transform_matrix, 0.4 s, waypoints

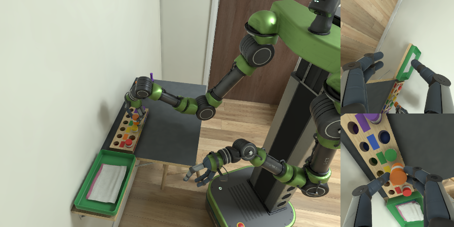R 628 -361 120, 0 0 -100, -69 72 0, 26, tips 0 -22 145, 12 22 146, -12 22 146. L 499 110 162, 71 0 -71, 71 0 71, 60, tips 0 39 145, 12 -38 146, -12 -38 147. Base. Camera 764 595 1045, -24 -69 -69, -95 33 0
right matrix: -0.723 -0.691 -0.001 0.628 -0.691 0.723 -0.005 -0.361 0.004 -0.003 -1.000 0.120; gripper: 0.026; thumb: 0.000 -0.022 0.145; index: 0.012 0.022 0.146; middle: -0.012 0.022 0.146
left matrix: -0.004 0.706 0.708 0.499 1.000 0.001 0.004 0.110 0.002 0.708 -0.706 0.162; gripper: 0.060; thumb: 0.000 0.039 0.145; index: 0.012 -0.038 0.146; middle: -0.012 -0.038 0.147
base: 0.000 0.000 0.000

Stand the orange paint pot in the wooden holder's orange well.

right matrix: -0.658 -0.753 -0.001 0.663 -0.753 0.658 -0.002 -0.312 0.002 0.000 -1.000 0.112; gripper: 0.011; thumb: 0.000 -0.012 0.142; index: 0.012 0.013 0.143; middle: -0.012 0.012 0.143
